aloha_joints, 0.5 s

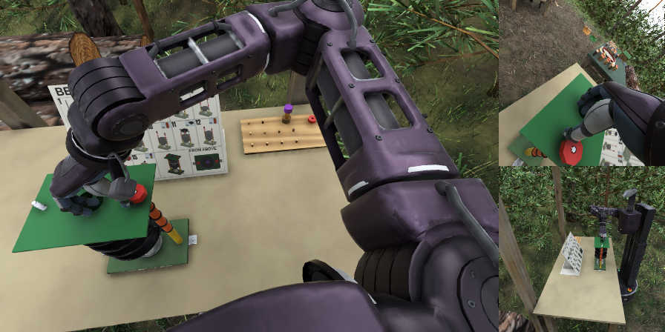R joints 98 18 -89 122 81 -55 29, 332 131 300, 0 1 -100, 16 99 1, 39, tips 17 10 106, 20 66 105, 5 56 103, -8 33 55, -18 33 50. Torso joints 662. Base. Camera 109 -26 631, 51 -20 -84, -37 -93 0
[1.705, 0.310, -1.548, 2.129, 1.414, -0.966, 0.511, 0.48, 0.017, 0.010, 0.106, 0.020, 0.066, 0.105, 0.005, 0.056, 0.103, -0.008, 0.033, 0.055, -0.018, 0.033, 0.050, 0.662, 0.000, 0.000, 0.000]

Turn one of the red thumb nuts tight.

[1.685, 0.397, -1.553, 2.145, 1.438, -0.961, 0.426, 0.79, 0.010, 0.002, 0.103, 0.020, 0.065, 0.105, 0.005, 0.083, 0.106, -0.008, 0.033, 0.055, -0.018, 0.033, 0.049, 0.662, 0.001, 0.000, -0.001]
